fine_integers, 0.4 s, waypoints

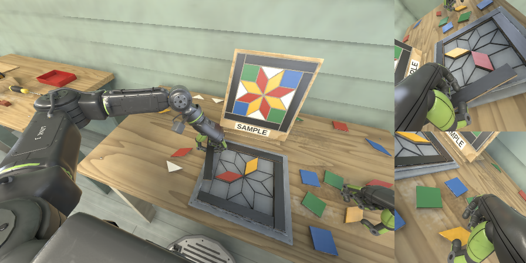R 353 -345 19, -5 11 -99, 88 48 1, 27, tips 16 18 107, 16 75 107, 6 44 74, -10 40 66, -22 39 60. L 404 84 37, -11 -1 -99, -18 98 1, 12, tips 18 -27 107, 17 -65 108, 6 -45 63, -11 -43 56, -22 -42 51. Base. Camera 96 25 476, 64 23 -73, 33 -94 0
35287,-34464,1884,-15494,-26153,-1095,2653,1648,1798,10650,1626,7512,10743,573,4388,7429,-982,4000,6602,-2166,3898,5975,40447,8385,3663,2734,-30200,54,1243,1768,-2738,10700,1749,-6451,10801,640,-4513,6293,-1055,-4262,5563,-2198,-4171,5065,0,0,0

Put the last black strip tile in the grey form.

35377,-35590,1620,-16345,-25689,-1124,2694,1604,1739,10711,1624,7468,10737,571,4390,7440,-995,4010,6551,-2104,3899,5892,37747,6183,2819,-236,-30222,-140,0,1733,-3235,10459,1874,-5701,10452,642,-4474,6287,-1079,-4290,5526,-2154,-4167,5064,-1,-6,-4
